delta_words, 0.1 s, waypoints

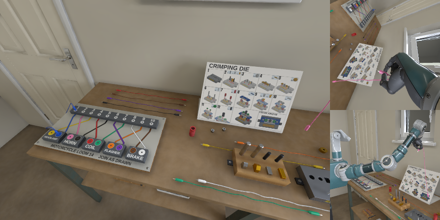R 514 79 347, 21 86 47, -90 -1 43, 0, tips 18 34 106, 19 53 109, 7 45 62, -10 43 56, -22 42 51. Base. Camera 1432, 0 69 72, 100 0 0

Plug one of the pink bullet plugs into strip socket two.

R left 2 down 1 tipaway 0t500505497i501494496m500500500r500500500l501499500 B500500500
